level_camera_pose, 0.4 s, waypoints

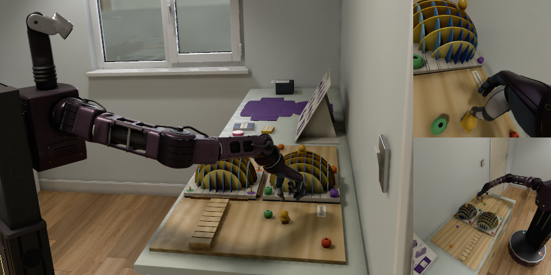R 209 601 1298, 0 100 0, 96 0 29, 31, tips 13 18 104, 18 61 105, 4 61 105, -8 32 49, -18 32 46. Base. Camera 683, -2 30 95, 100 6 0
R552650574500600500596500529031t500500500i500500500m500500500r500500500l500500500 B500500500

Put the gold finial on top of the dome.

R548654569t499499500
